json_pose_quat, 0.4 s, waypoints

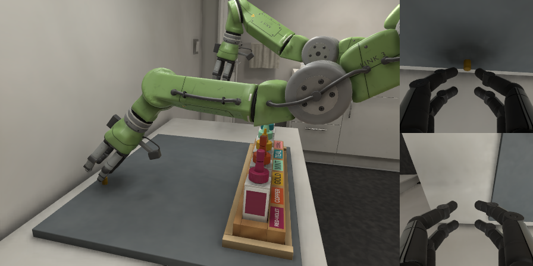R 590 -397 207, 23 -9 -97, 3 100 -8, 27, tips 19 -22 147, 18 22 146, -18 22 146, -18 -21 146. L 786 98 59, 63 4 -78, -6 100 0, 27, tips 18 21 147, 18 -22 147, -18 -22 147, -18 22 147. Base. Camera 403 651 355, 23 -92 -31, -97 -25 2
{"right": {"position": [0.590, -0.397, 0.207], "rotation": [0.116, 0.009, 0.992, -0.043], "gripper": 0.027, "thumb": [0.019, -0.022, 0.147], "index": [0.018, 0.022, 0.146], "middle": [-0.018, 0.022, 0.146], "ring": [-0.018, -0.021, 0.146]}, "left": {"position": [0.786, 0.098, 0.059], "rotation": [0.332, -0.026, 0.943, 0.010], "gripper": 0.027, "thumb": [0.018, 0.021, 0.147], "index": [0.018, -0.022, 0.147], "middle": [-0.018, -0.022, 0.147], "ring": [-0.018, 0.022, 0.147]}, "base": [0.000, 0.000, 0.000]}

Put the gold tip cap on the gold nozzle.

{"right": {"gripper": 0.028, "index": [0.018, 0.021, 0.146], "middle": [-0.018, 0.021, 0.147], "ring": [-0.018, -0.021, 0.147]}, "left": {"position": [0.789, 0.099, 0.046], "rotation": [0.333, -0.027, 0.943, 0.010], "gripper": 0.000, "thumb": [0.018, 0.013, 0.146], "index": [0.018, -0.012, 0.146], "middle": [-0.018, -0.013, 0.147], "ring": [-0.018, 0.013, 0.146]}}
